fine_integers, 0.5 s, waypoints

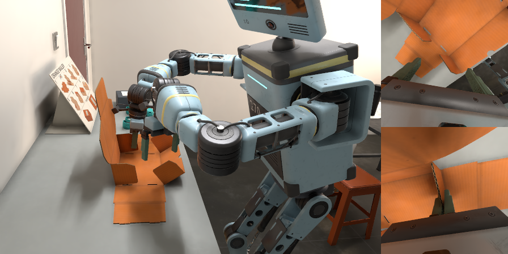R 534 -169 42, 9 0 -100, 0 -100 0, 2. L 452 61 131, 5 2 -100, -84 -53 -5, 110. Base. Camera 545 923 594, -19 -90 -39, -98 17 8
53388,-16863,4165,-31373,68,-1432,247,45237,6063,13093,-27145,14966,-469,10994,0,0,0

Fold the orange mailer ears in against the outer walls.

53349,-16827,3190,-31415,-58,-1092,0,43612,6154,12998,-23792,19319,-999,10994,-3,6,0
